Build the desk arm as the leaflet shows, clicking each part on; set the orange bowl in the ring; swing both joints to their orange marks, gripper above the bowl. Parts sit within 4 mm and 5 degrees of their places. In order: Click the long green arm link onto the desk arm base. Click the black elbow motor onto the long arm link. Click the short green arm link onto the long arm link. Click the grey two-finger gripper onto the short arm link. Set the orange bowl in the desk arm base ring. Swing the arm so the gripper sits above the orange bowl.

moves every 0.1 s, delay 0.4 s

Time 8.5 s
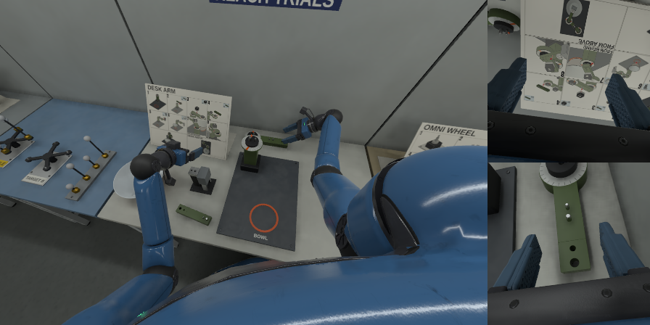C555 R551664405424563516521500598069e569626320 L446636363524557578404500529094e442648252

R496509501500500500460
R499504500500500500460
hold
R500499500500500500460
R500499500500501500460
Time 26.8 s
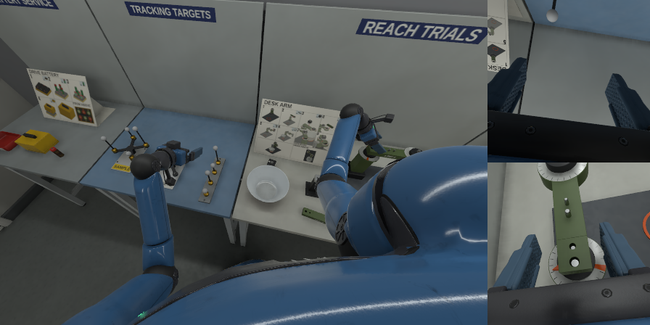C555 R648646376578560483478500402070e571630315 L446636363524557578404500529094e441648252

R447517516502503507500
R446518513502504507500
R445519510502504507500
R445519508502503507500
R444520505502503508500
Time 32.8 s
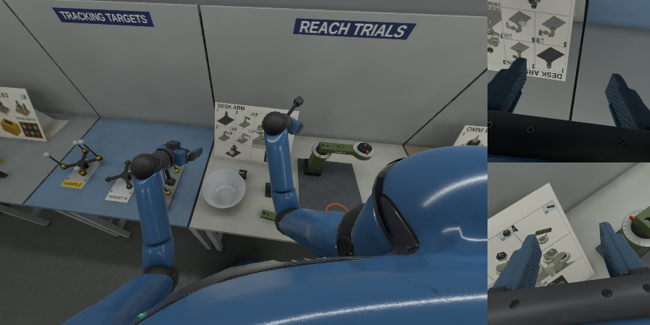C555 R553628390549558565580500441070e536646292 L446636363524557578404500529094e439648251

B490445481
B490447481
B490449482
B490452483
B492455484
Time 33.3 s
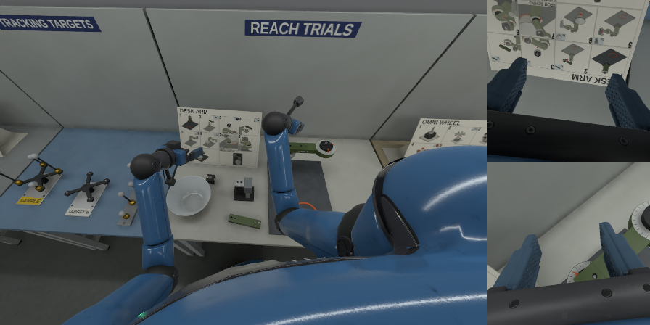C555 R553628390548558566580500441070e539646293 L446636363524557578404500529094e442648252

B493459486
B493463487
B493468489
B495473490
B496478492
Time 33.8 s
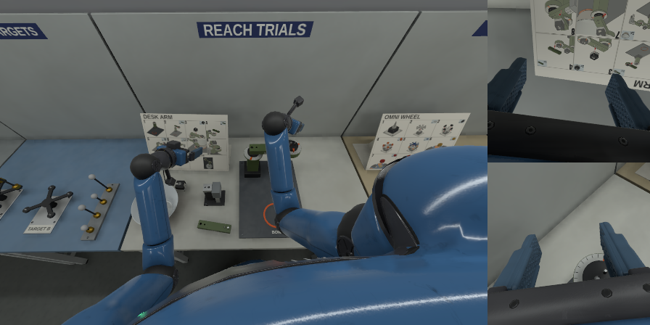C555 R553628390548558566580500441070e536646293 L446636363524557578404500529094e439648252

B497483494
B498489496
R498499499 B499495498
hold
hold
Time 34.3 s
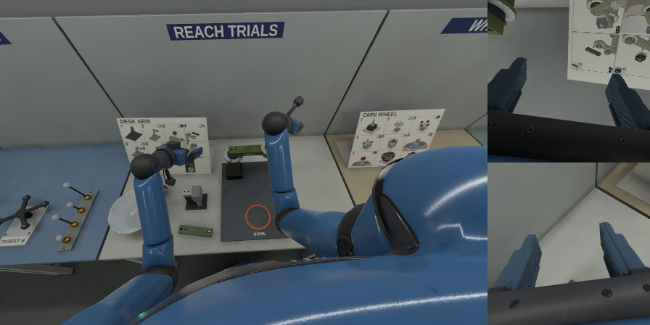C555 R553628390548558566581500441070e537646293 L446636363524557578404500529094e440648252

hold
hold
hold
hold
hold
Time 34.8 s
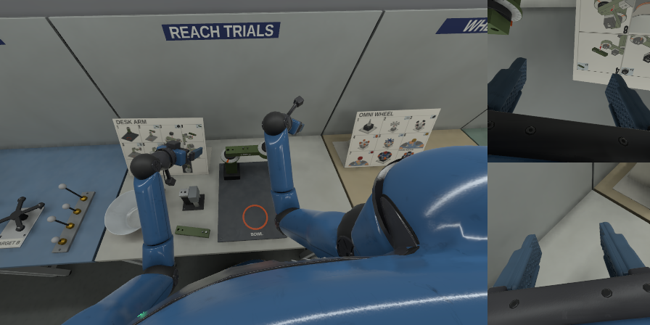C555 R553628390548558566580500441070e540647293 L447636363524557578404500529094e442648252

hold
L487502498501500507495
L475506496503500516489
L470513495503500524500
L469519495502500531484
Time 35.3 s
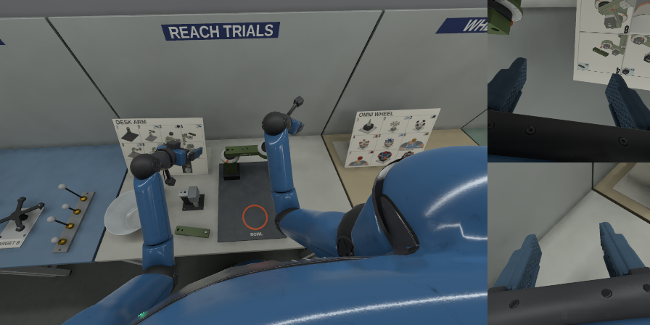C555 R553628390548558565580500441070e539647293 L446636363524557578404500529094e441648252

L470522495499500535500
L473523495495500537496
L475522495491501537500
L477522495488501536495
L479522495484501534500
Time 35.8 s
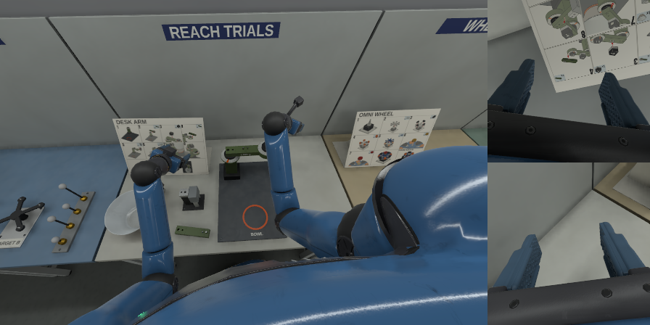C555 R553628390548558566580500441070e539647293 L432643361500560580413461529077e442650248

L480521494480502532495
L480521493477502529500
L480522493474502527500
L480522493471503524500
L480523492469503520500
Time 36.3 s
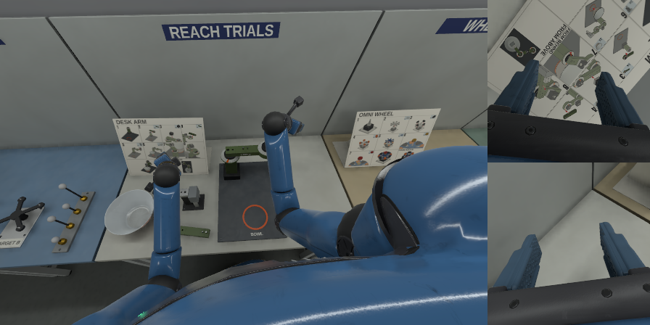C555 R553628390548558566580500441070e539647293 L419655358460563567455423546063e445651245

L480525491467503516500
L479526491466504513500
L478527491467504509500
L479528491470503505500
L482524493478503502500
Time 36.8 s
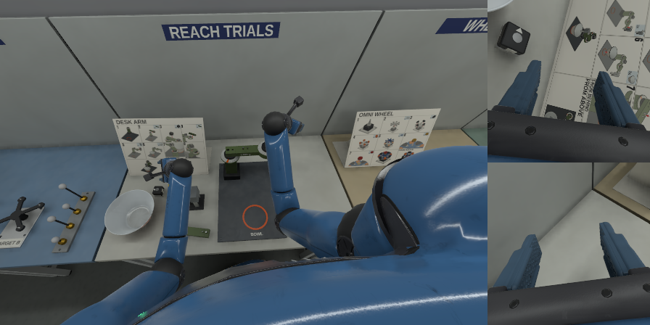C555 R553628390548558566580500441070e539647293 L408668354434566535492447584063e446648254

L486518495486502500500
L493509497493501500500
hold
hold
hold
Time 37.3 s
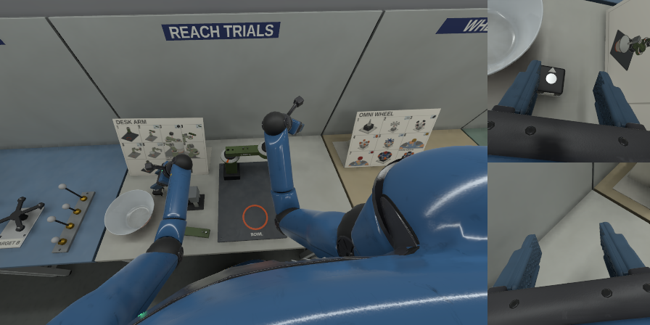C555 R553628390548558566580500441070e539646293 L397682350427568504502496600063e444642267

hold
hold
L498511497500499498500
L497521494500498497500
L496523493500498498500
L496521494500499498500
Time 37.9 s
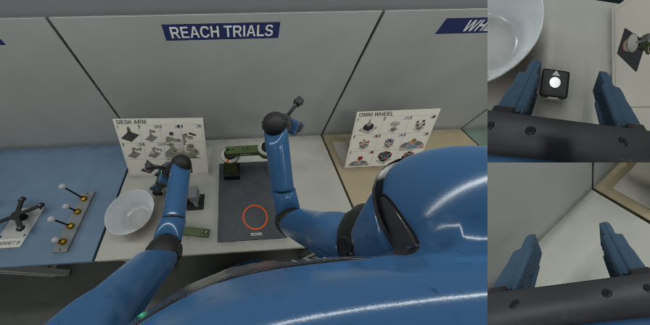C555 R553628390548558566580500441070e539647293 L396684349427568502503500600063e443641269

L496518495
L496514496501500500460
L497508497501500500460
L499503498500500500460
L500500500500500500460
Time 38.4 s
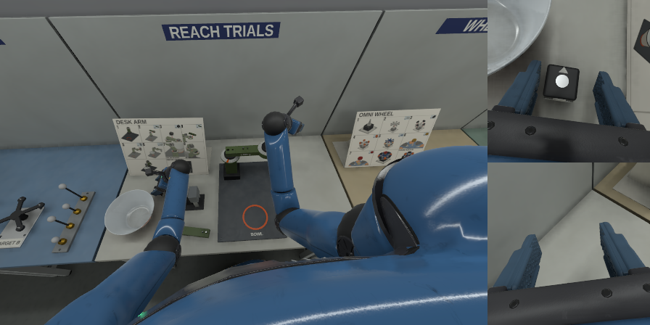C555 R553628390548558566580500441070e539647293 L394693347429571500500500600063e442641268

L500500500500500500460
L500500500500500500490
L500500500500500500490
L500500500500500500490
hold
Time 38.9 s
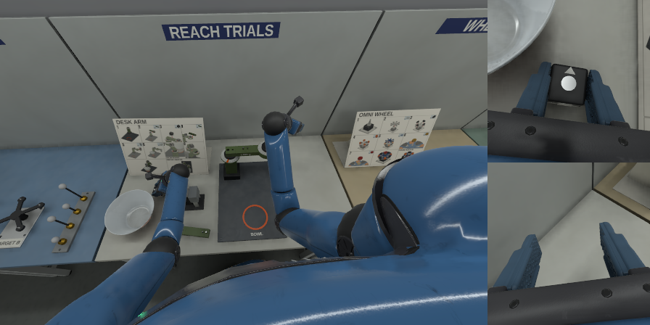C555 R553628390548558566580500441070e539646293 L393697346429571500500500600042e442642267

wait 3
L500491503504500500500
L500482507508500501500
L501473512511502502500
L503468518514505505500
L506464526518510509500
L509461533521514512500
L513461535521517513500
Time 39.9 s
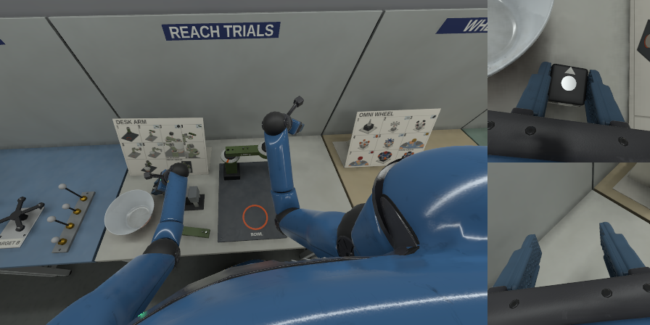C555 R553628390548558565580500441070e539646293 L393694347429570504500494600042e442643266

L516461535519519514500
L520461533518520515500
L523461531518521515500
L526462529516522515500
L529462527515523515500
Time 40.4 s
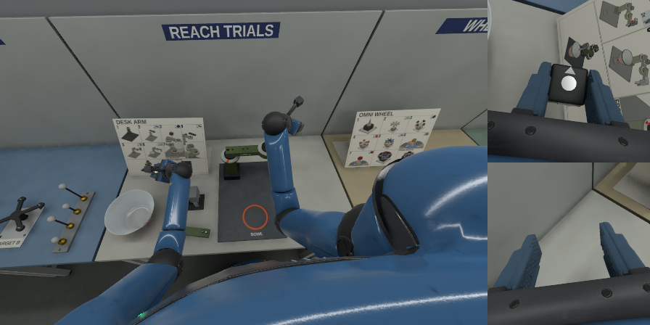C555 R553628390548558566580500441070e539646293 L397674362424551540524464590042e445646259

L533463524513524515500
L536465522512525515500
L540469519510525515500
L542473516508526516500
L544475513506527516500
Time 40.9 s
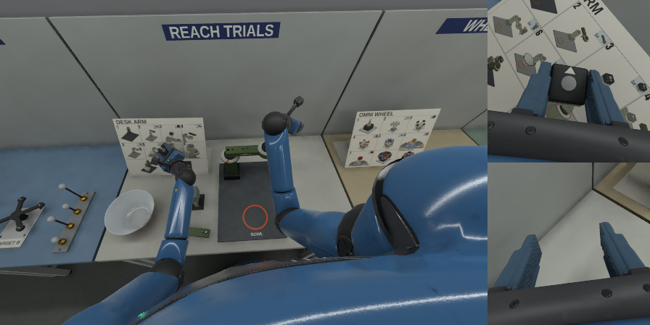C555 R553628390548558566580500441070e539646293 L410653379440512579566452558042e446648253

L545477510505527516500
L545478506505527517500
L545481503505526517500
L545485501504526517500
L544489498502526518500
